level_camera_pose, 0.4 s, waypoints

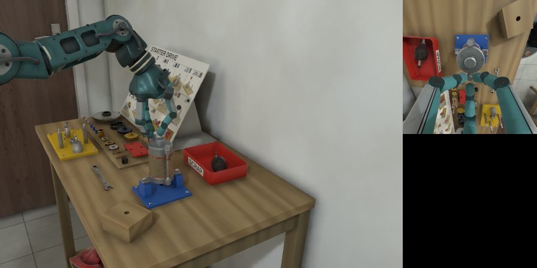R -110 335 811, 3 100 3, -100 3 -4, 13, tips 0 -15 152, 13 7 152, -13 7 152. Base. Camera 494, 1 39 92, 100 -2 0
R473584453503600503400503496013t500500500i500500500m500500500 B500500500

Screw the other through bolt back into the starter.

R472585453503600503415505448006t500503500i497498500m504498500
